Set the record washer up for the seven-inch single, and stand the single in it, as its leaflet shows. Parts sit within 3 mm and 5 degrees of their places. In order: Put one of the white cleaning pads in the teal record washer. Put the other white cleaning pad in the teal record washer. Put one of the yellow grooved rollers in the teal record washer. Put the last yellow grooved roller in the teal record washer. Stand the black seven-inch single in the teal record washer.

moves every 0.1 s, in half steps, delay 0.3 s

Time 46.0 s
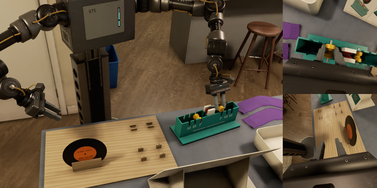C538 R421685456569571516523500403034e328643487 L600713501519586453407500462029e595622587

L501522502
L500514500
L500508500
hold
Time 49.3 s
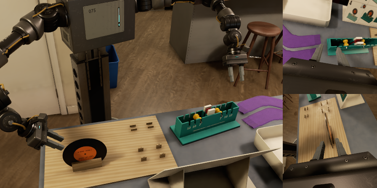C538 R427697430568572516523500403034e348642472 L623689527509574434401500486043e600616630

R520522506
R514514503
hold
hold
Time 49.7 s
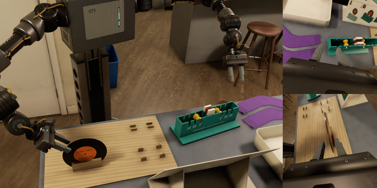C538 R433703431568572516523500403034e351645471 L623689527509574434401500486043e600616630

hold
R498500501498500501466
hold
hold
hold
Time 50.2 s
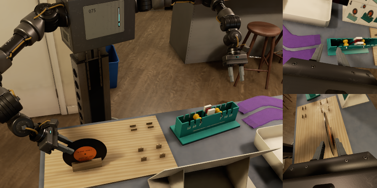C538 R435705432568571516523500403034e352646471 L623689527509574434401500486043e600616630

hold
hold
hold
hold
hold
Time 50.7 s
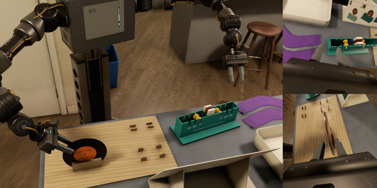C538 R435705432568572515523499403034e352646471 L623689527509574434401500486043e600616630

hold
R500484500
R500458500502500499500
R507434503
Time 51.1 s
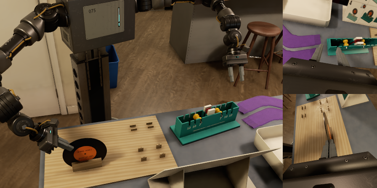C538 R435705432568572515523499403001e352646471 L623689527509574434401500486043e600616630

R514420507
R534420516500498500500
R561432527502496499500
R588444536502496499500
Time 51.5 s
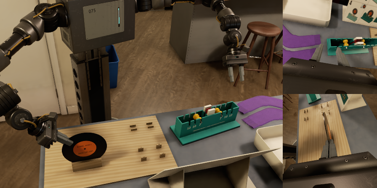C538 R435697432568572516523500403001e351643471 L623689527509574434401500486043e600616630

R604452543500496500500e551482472
R611458547500496500500
R612458549500496500500
R614460550502496499500
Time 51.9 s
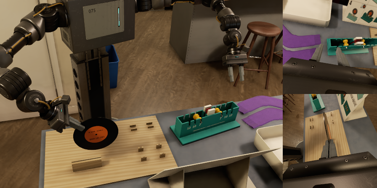C538 R449682438568571517525500403001e356640468 L623689527509574434401500486043e600616630

R612466549
R616470551499496498500
R615472549499496498500
R615472549500496500500
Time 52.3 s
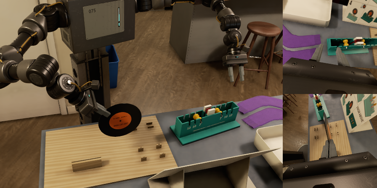C538 R470674447567572519527500404001e371637462 L623689527509574434401500486043e600616630

R616476551500496500500
R616482551500496500500
R618486550499496498500
R618492550499496498500
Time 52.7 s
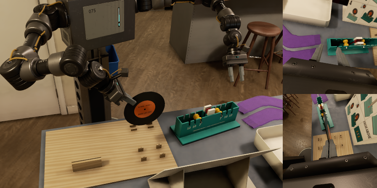C538 R494668458567572521530500405001e392636459 L623689527509574434401500486043e600616630

R618494550
R616496551500496500500
R619496552
R618500550499496498500
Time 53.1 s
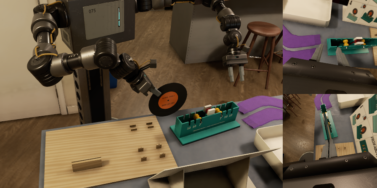C538 R522665470566572523533500406001e416632460 L623689527509574434401500486043e600616630

R618504550
R617506548499498498500
R615506549500496500500
R602510544
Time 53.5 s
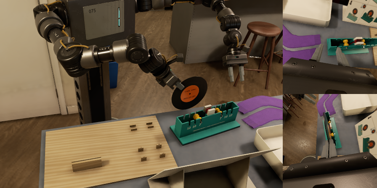C538 R547665481565572525536500407001e440628469 L623689527509574434401500486043e600616630

R582516535499498498500
R554520520
R526518507
R508510497
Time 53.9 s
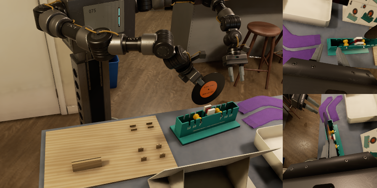C538 R567667491564572527538501408001e463621487 L623689527509574434401500486043e600616630

hold
hold
hold
hold
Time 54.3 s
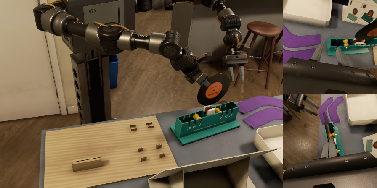C538 R575671494564572527539500408001e472620498 L623689527509574434401500486043e600616630

R501500502 L501498502
R500502500
R499510498 L497498499
R499518498499502498500 L497500499
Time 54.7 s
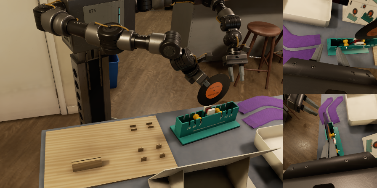C538 R575671494564572527538500408001e472620498 L623689527509574434401500486043e600616630

R499526498
R497530499
R498532501
R498534501
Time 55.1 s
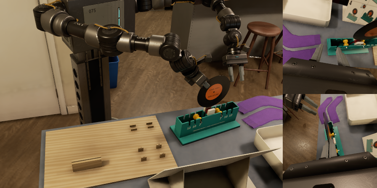C538 R575673494565571526538500407001e472622497 L623689527509574434401500486043e600616630

R500534500
R500538500
R500534500
R500530500
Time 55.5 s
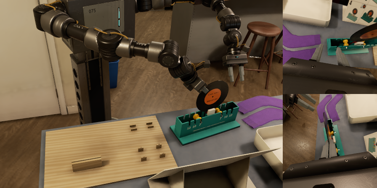C538 R575680493565571526538500407001e471626496 L623689527509574434401500486043e600616630

R500524500
R500518500
R499510498
R499506498
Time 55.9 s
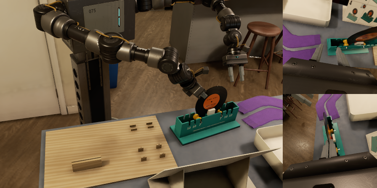C538 R575688494565571526538500407001e472630498 L623689527509574434401500486043e600616630

hold
hold
R498500501
hold
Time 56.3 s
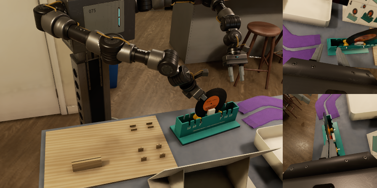C538 R575690493565571526538500407001e472632499 L623689527509574434401500486043e600616630

hold
hold
R500500500500500500533
hold
hold
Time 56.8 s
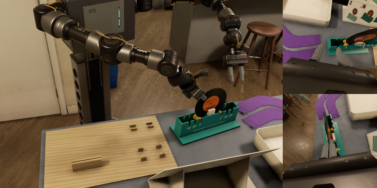C538 R575690493565571526538500407001e472632498 L623689527509574434401500486043e600616630

hold
hold
hold
R489490498
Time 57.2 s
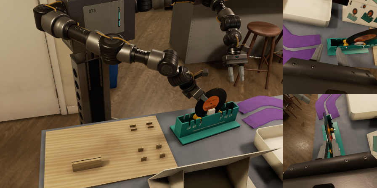C538 R575690493565571526538500407015e472632499 L623689527509574434401500486043e600616630

R472472490
R447454477
R423444469
R405444464
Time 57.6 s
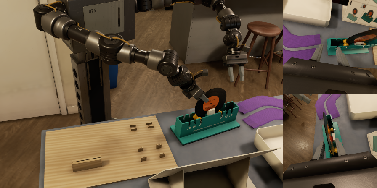C538 R574689494565571526538500407034e471632497 L623689527509574434401500486043e600616630

R395448459
R405456464
R428468473
R457482485
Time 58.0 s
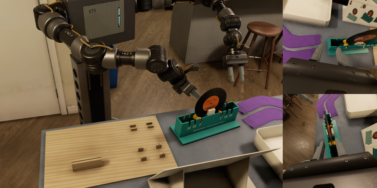C538 R563680488565571526537499407034e454632479 L623689527509574434401500486043e600616630

R482494495
hold
hold
hold
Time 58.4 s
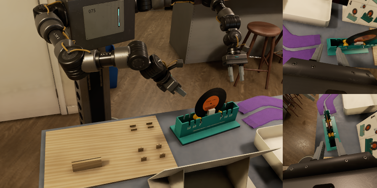C538 R545672481565571526537499407034e439631469 L623689527509574434401500486043e600616630

hold
hold
hold
hold
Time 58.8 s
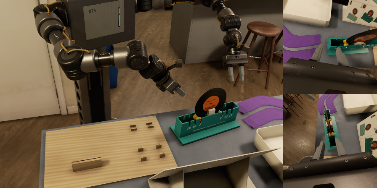C538 R544672481565571526538499407034e439631469 L623689527509574434401500486043e600616630

hold
hold
hold
hold
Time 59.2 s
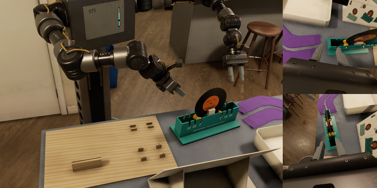C538 R544672481565571526538500407034e439631469 L623689527509574434401500486043e600616630

hold
hold
hold
hold
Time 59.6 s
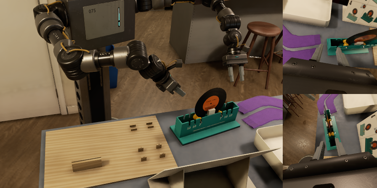C538 R544672481565571526538500407034e439631469 L623689527509574434401500486043e600616630

done
